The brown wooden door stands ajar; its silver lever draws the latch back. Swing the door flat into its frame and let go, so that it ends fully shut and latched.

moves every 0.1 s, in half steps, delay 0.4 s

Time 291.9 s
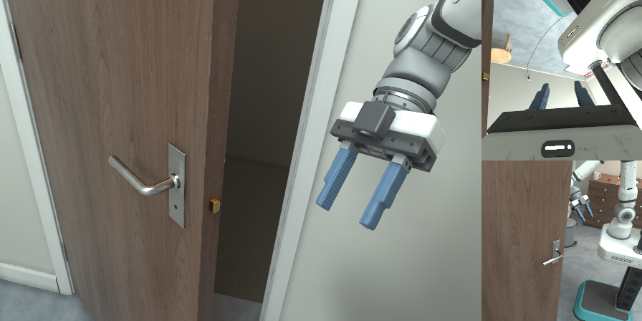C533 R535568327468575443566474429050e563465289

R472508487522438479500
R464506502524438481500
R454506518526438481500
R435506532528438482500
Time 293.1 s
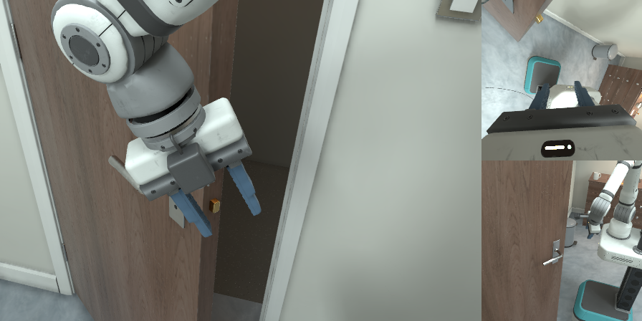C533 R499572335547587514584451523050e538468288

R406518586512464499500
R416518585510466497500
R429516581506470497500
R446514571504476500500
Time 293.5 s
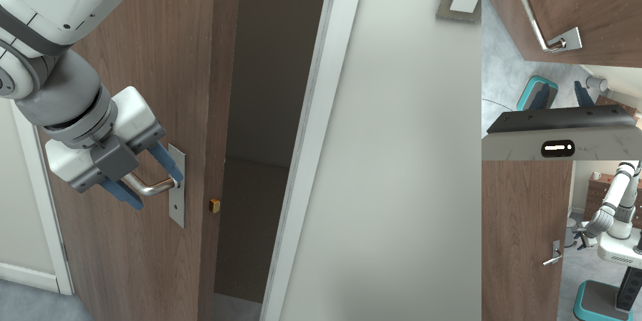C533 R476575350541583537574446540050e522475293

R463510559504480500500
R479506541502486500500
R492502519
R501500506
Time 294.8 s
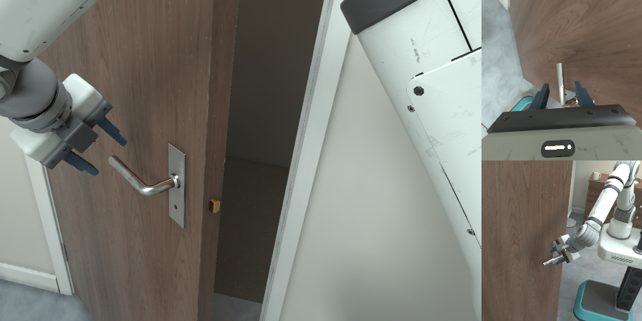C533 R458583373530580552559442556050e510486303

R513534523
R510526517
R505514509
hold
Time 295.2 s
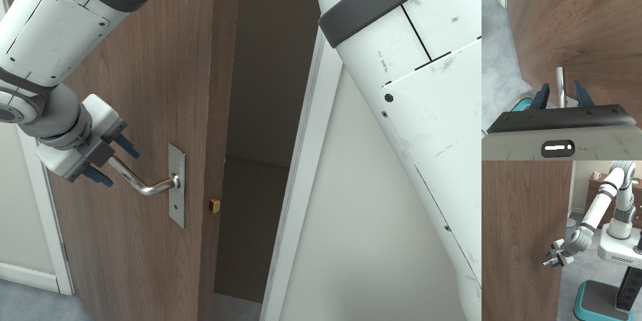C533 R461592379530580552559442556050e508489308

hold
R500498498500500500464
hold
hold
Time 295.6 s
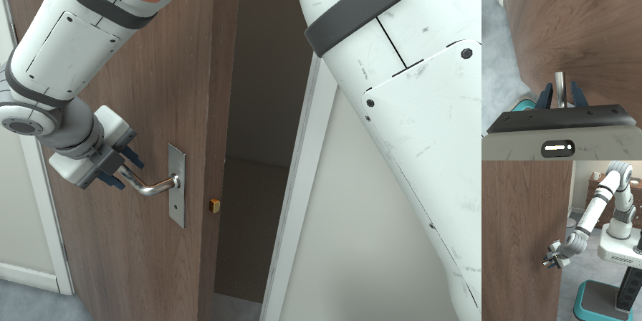C533 R463595381530580552559442556036e507491310

hold
hold
hold
R502500502500500498500
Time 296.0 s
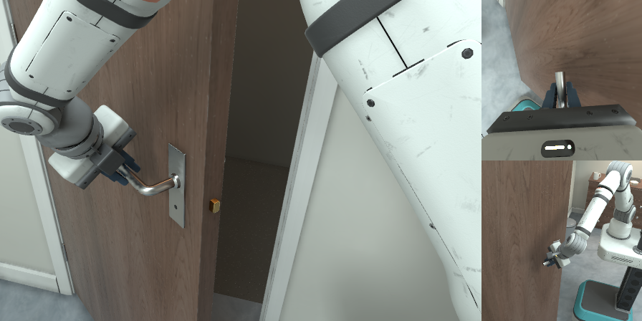C533 R463595381530580552559442556016e507491310

R513504510498496496500
R529506523493494493500
R547512537489490489500
R558518545484488484500
R567522554481484480500
R572526560479484476500
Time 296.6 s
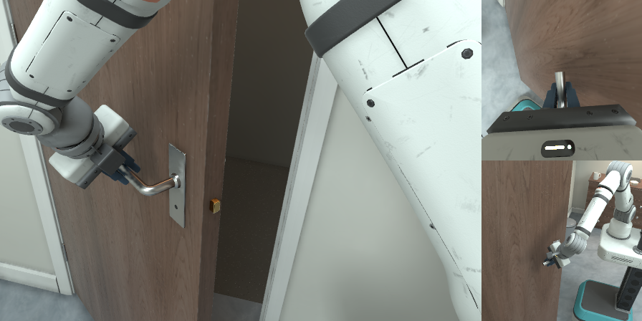C533 R464595382530580552558441557016e508491311

R574528564477482473500
R574528564476482471500
R572528566476482471500
R572526566478482470500
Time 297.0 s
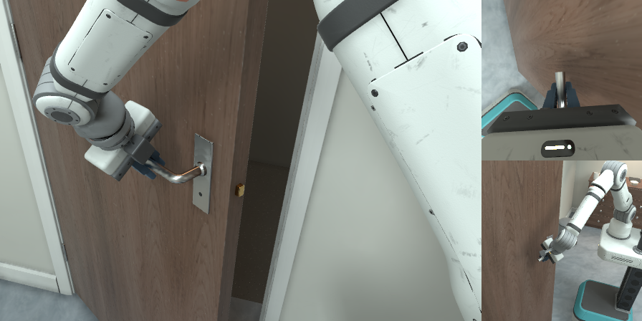C533 R476598392535581547545442567016e512493319

R575526571478482470500
R576524575478482468500
R576522581480482470500
R575522586482480472500
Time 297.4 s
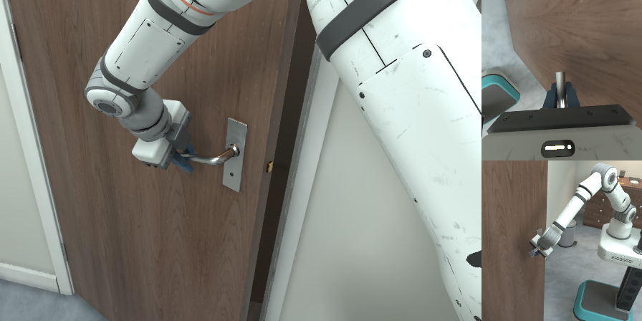C533 R490602405546580540525446580016e514499329

R569518590487480475500
R566516593490480481500
R558514594490480487500
R549512593493482493500
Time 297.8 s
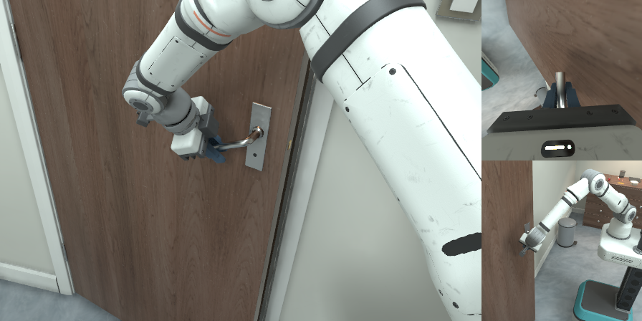C533 R505606421557574537505452588016e517508340

R540510584495484495500
R533510571496486497500
R526510551496488497500
R521510538496490498500
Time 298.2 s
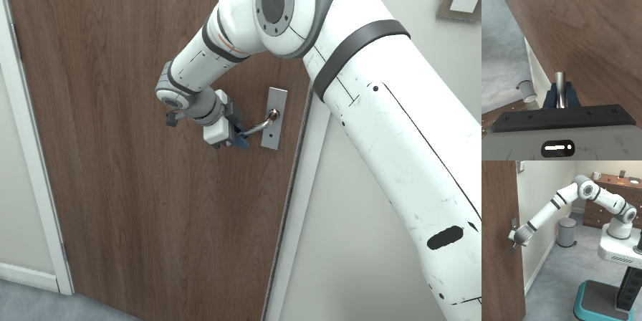C533 R516607441559569542487457589016e522517350

R518510528496492498500
R515510524
R515510520496494498500
R514508518
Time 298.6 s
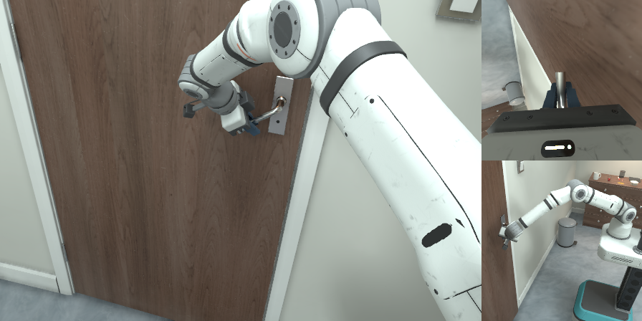C533 R521607455556568547479457588016e525523355

hold
R511508509
hold
hold
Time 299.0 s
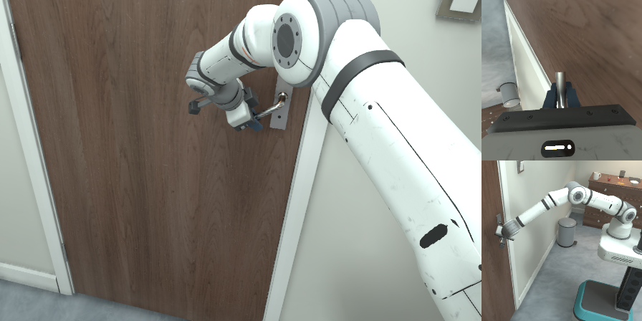C533 R523607460554569548477457587016e526526356

R503504510499498508500
R495498513502500520500
R492494513504500530500
R488492514504498534500
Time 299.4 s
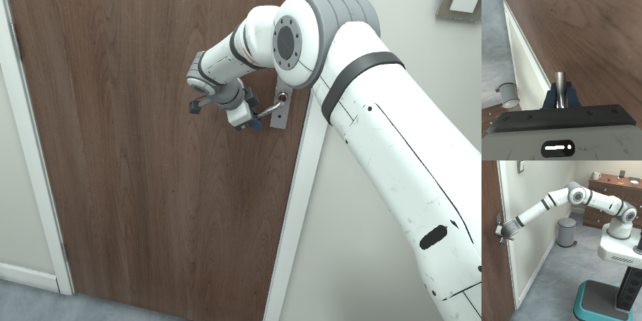C533 R523607460554569548477457587016e526526356

R488490514504498536500
R488488514507496537500
R488484514507496537500
R488482514507496537500
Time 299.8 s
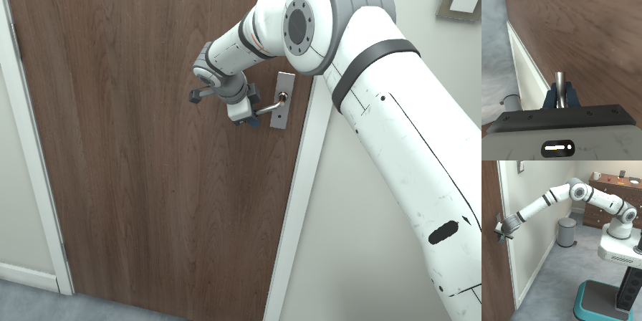C533 R519604461540576551487449585016e530519354

R489482511506496535500
R491484511506498532500
R493486509505498528500
R495488507505498522512
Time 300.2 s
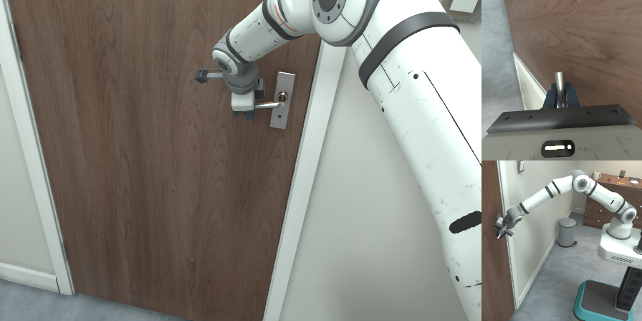C533 R516600462517581556502443582016e536510351

R497494506
R501500506500498502500
R500502504
R500496498500500500522
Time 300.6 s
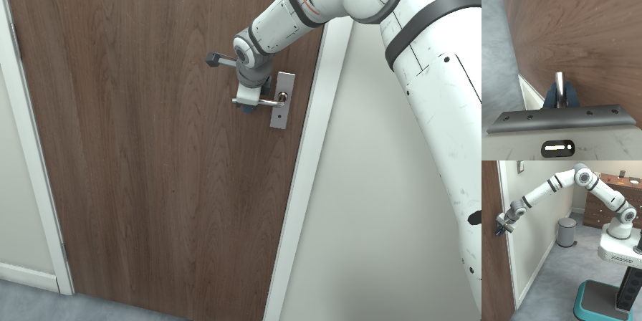C533 R515596462499580560515441580016e540504349

R499486488
R499476478500500500540
R502460464500500500540
R500452454500500500540
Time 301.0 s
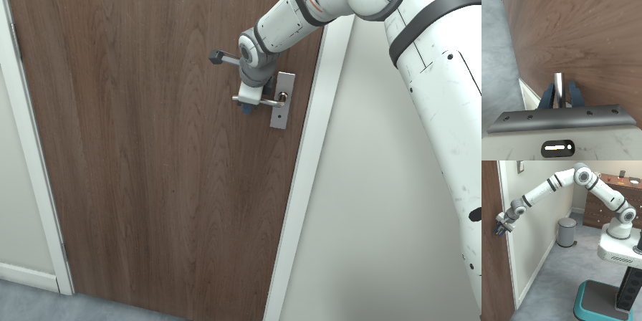C533 R514596463498580560515441580037e541504349

R497448442500500500540
R494450436500500500538
R494454432
R494460432
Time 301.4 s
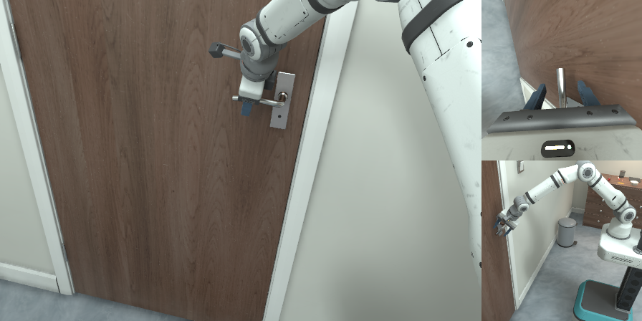C533 R515588456498580560515441579073e542497343

R493470440
R492478451
R497490472
R499496490
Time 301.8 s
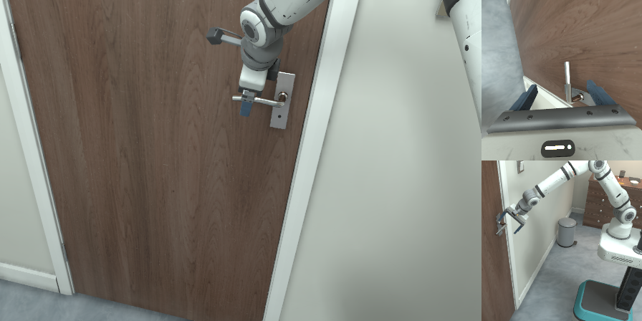C533 R513579442498580560515441579109e543485331

hold
hold
hold
hold
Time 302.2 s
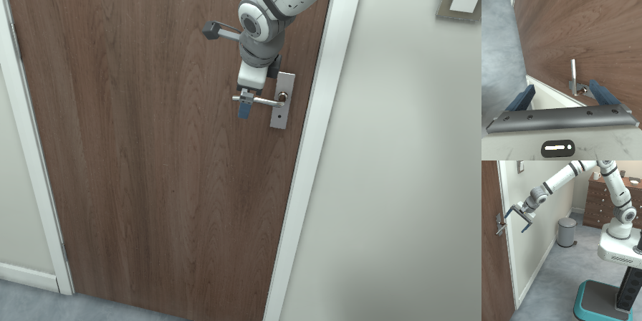C533 R513576435498580560515441579110e544481326

hold
hold
hold
hold
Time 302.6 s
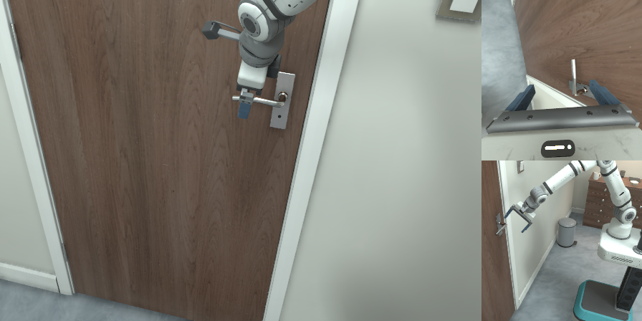C533 R512576436498580560515441580110e544481326

hold
hold
hold
hold
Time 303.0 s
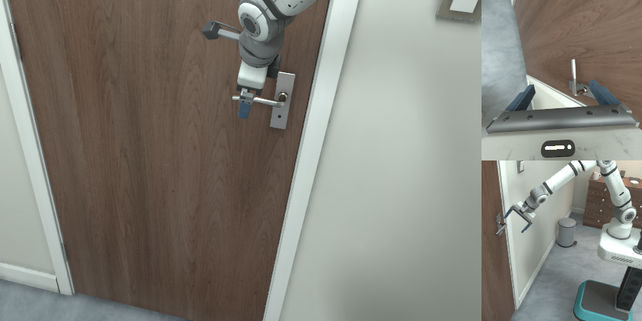C533 R512576436498580560515441580110e544481326

hold
hold
hold
hold
hold
hold
hold
hold
hold
hold
hold
hold
hold
hold
hold
hold
hold
hold
hold
hold
hold
hold
hold
hold
hold
hold
hold
hold
hold
hold
hold
hold
hold
hold
hold
hold
hold
hold
hold
hold
hold
hold
hold
hold
hold
hold
hold
hold
hold
hold
hold
hold
hold
hold
hold
hold
hold
R500500500
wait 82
done
